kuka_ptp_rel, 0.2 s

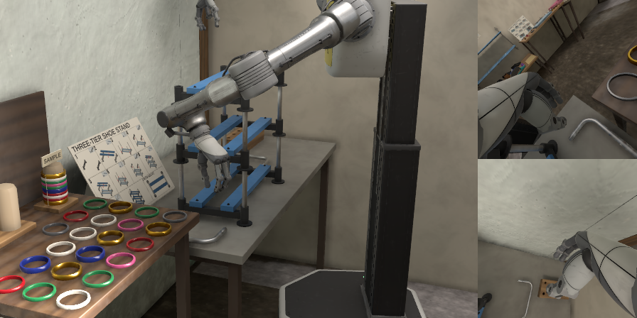R joints 121 92 -122 95 -87 69 -121, 572 -461 569, -17 13 -98, 78 -58 -22, 59, tips 12 13 134, 26 88 136, 7 88 135, -11 43 71. L joints 52 53 -77 81 -102 100 2, 477 343 180, -1 -2 -100, 79 -61 0, 29, tips 15 -28 134, 25 -73 135, 7 -73 135, -11 -44 71. Torso joints 827. Base. Camera 293 2029 809, 6 -95 -31, -100 -6 0

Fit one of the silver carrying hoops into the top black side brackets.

R: GRIP(59.1)
L: PTP_REL {A1 -3.07, A2 -3.47, A3 0.52, A4 -5.56, A5 0.87, A6 -2.73, A7 4.95}
L: GRIP(28.7)
